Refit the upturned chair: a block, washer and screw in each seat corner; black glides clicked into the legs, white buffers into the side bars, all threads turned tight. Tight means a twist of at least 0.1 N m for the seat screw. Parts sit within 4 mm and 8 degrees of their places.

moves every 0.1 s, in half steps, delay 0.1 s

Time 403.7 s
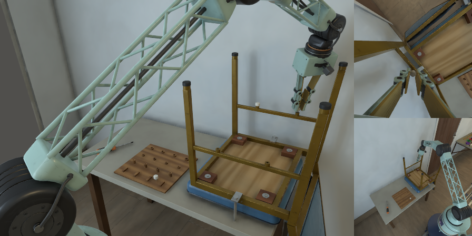C526 R616622524495597524402500480017e531498439

R501506499
R500506500
hold
R500502500
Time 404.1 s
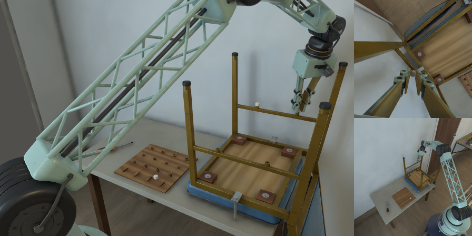C526 R616623524495597524402500480017e531499439

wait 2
R500504500
R500510500
R500514500
R500512500
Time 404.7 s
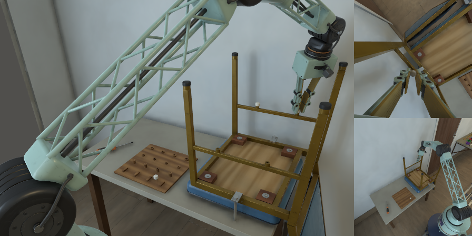C526 R616624524495597524402500480017e531499439

R500516503
R500522503
hold
hold
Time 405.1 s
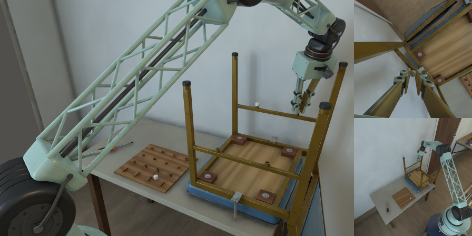C526 R616625524495597524402500480017e532500439

hold
R500512500
R500504500499500499500
R500500500
